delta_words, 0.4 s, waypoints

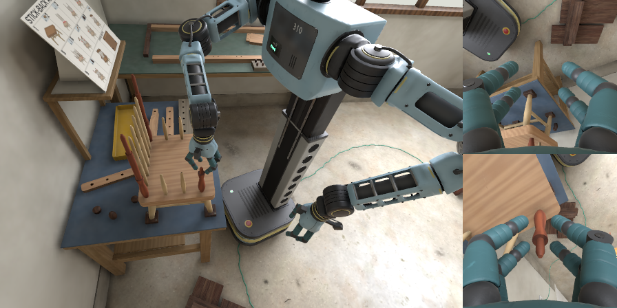R -39 634 464, 0 100 0, 94 0 -33, 25, tips 19 -21 131, 19 21 131, -19 21 131, -19 -21 131. L 281 731 299, -20 98 7, -33 0 -94, 50, tips 19 33 131, 19 -33 131, -19 -33 131, -19 33 131. Base. Camera 1595, 7 77 63, 100 -9 0

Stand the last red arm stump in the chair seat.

R right 1 up 34 away 20 open 1t500500500i500500500m500501500r500500500 L right 0 close 1t500500500i500500500m500500500r500500500 B500500500
